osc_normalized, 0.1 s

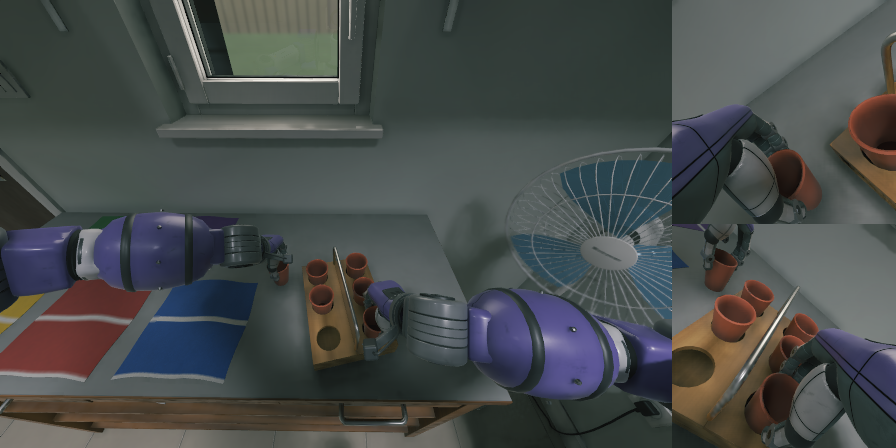R 375 -88 883, 0 0 -100, 98 20 0, 47, tips 15 13 124, 24 75 126, 6 74 125, -10 43 56. L 530 156 862, 0 0 -100, -100 1 0, 47, tips 15 -14 124, 24 -76 125, 6 -76 125, -11 -43 56. Base. Head 0 42. Camera 155 0 1357, 74 0 -67, 0 -100 0

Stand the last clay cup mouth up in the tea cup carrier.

[0.004, 0.003, -0.011, 0.000, 0.000, 0.000, 0.34, 0.000, 0.000, 0.000, 0.000, 0.000, 0.000, 0.000, 0.000, 0.000, 0.000, 0.000, 0.000, 0.000, 0.000, 0.000, 0.000, 0.000, 0.000, 0.33, 0.000, 0.000, 0.000, 0.000, 0.000, 0.000, 0.000, 0.000, 0.000, 0.000, 0.000, 0.000, 0.000, 0.000, 0.000, 0.000, 0.000]
